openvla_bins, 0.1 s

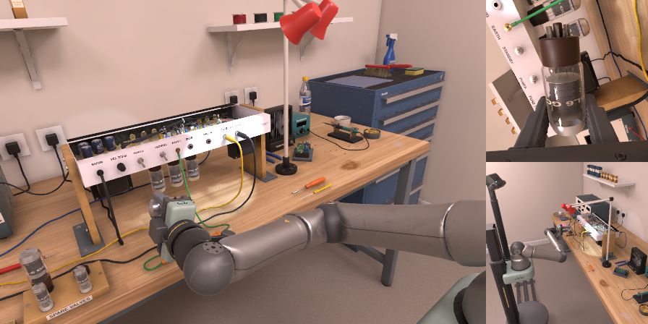R -178 93 631, -57 -31 76, -18 95 25, 36. Base. Camera 1291, -6 -91 -42

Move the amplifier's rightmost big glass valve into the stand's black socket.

116 130 120 106 116 157 60 128 128 128
